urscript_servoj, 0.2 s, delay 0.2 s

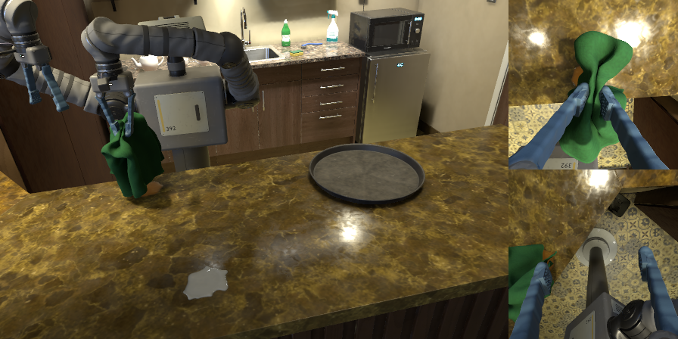R joints 166 59 -121 103 -116 160 -164, 326 -354 289, 0 0 -100, -66 -75 0, 124. L joints 129 -6 -90 68 -98 123 -155, 430 -142 221, 5 -1 -100, -17 -99 0, 12. Camera 1439 109 645, -86 9 -51, 14 99 -5
servoj([2.8918, 1.0288, -2.1062, 1.8034, -2.0268, 2.7902, -2.8650]) # right
rq_move(0) # right
servoj([2.2459, -0.1039, -1.5656, 1.1835, -1.7089, 2.1406, -2.7120]) # left
rq_move(231) # left

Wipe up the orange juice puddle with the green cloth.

servoj([2.8917, 1.0279, -2.1067, 1.8037, -2.0275, 2.7901, -2.8651]) # right
servoj([2.2406, -0.0464, -1.5189, 1.3260, -1.6681, 2.1504, -2.6146]) # left
rq_move(241) # left
